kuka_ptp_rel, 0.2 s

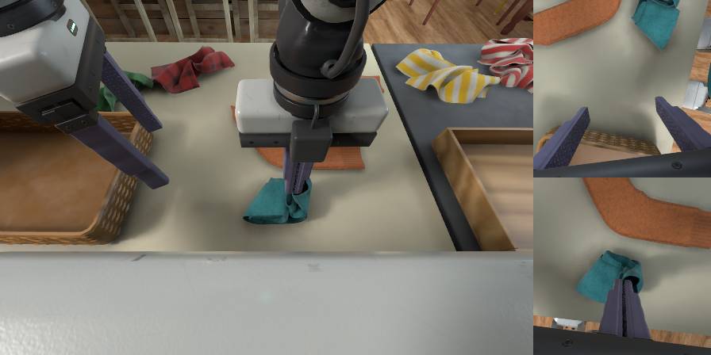R joints 122 20 -99 121 -63 79 -84, 293 -41 855, 0 -2 -100, -1 -100 2, 2. L joints 103 53 -75 126 114 -98 8, 326 163 900, 0 -14 -99, -94 -33 5, 100. Torso joints 192. Base. Head 0 60. Camera 137 0 1144, 50 0 -87, 0 -100 0

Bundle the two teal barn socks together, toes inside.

R: PTP_REL {A1 0.02, A2 -4.37, A3 -1.01, A4 -2.68, A5 0.36, A6 0.34, A7 0.83}
R: GRIP(0.1)
L: PTP_REL {A1 -0.04, A2 -0.03, A3 -0.04, A4 -0.03, A5 -0.06, A6 0.02, A7 -0.01}
